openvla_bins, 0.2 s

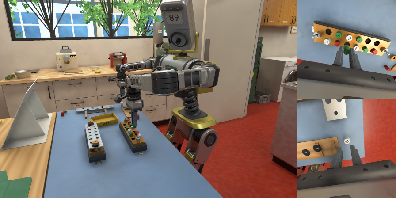R -193 -20 1465, 1 95 30, -40 -27 88, 24. L -70 115 983, 1 95 30, -36 -28 89, 17. Base. Camera 513, -1 -95 -31

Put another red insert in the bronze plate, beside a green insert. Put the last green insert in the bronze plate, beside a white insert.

127 129 130 128 128 128 55 129 128 129 128 128 128 23 128 128 128
